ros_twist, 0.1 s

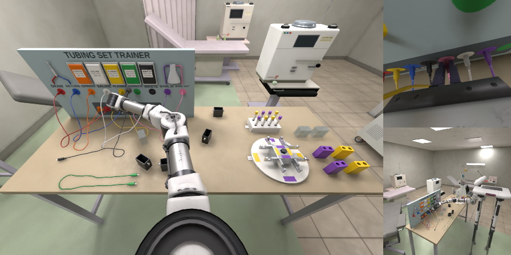R 949 359 84, 67 1 -74, 0 -100 0, 11. Base. Head 0 45. Camera 252 0 625, 71 0 -71, 0 -100 0

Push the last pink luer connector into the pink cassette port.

twist: {linear: {x: 0.000, y: 0.000, z: 0.000}, angular: {x: 0.02, y: 0.02, z: 0.03}}
gripper: {position: 0.032}
cmd_vel: {linear: {x: 0.000, y: 0.000}, angular: {z: 0.00}}
head: {pan: 0.00, tilt: 0.00}
